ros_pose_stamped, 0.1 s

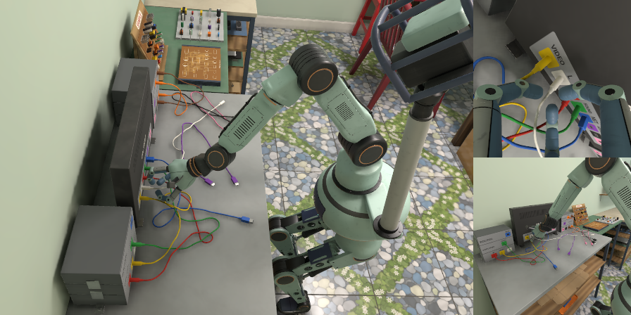R 608 99 86, 77 -4 -64, 28 -88 39, 24, tips 0 -22 132, 16 9 132, -17 9 132. Base. Camera 481 931 1123, -9 -68 -73, -100 4 9
pose: {position: {x: 0.6078, y: 0.0989, z: 0.0861}, orientation: {x: 0.878, y: 0.217, z: 0.409, w: 0.121}}
gripper: {position: 0.0239}
thumb: {thumb_x: 0.0000, thumb_y: -0.0222, thumb_z: 0.1324}
index: {index_x: 0.0159, index_y: 0.0093, index_z: 0.1323}
middle: {middle_x: -0.0166, middle_y: 0.0095, middle_z: 0.1323}
base: {forward: 0.0000, left: 0.0000, turn_left: 0.000}

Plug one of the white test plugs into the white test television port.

pose: {position: {x: 0.5932, y: 0.0918, z: 0.1017}, orientation: {x: 0.870, y: 0.274, z: 0.391, w: 0.126}}
gripper: {position: 0.0244}
thumb: {thumb_x: 0.0000, thumb_y: -0.0212, thumb_z: 0.1323}
index: {index_x: 0.0161, index_y: 0.0094, index_z: 0.1322}
middle: {middle_x: -0.0169, middle_y: 0.0098, middle_z: 0.1330}
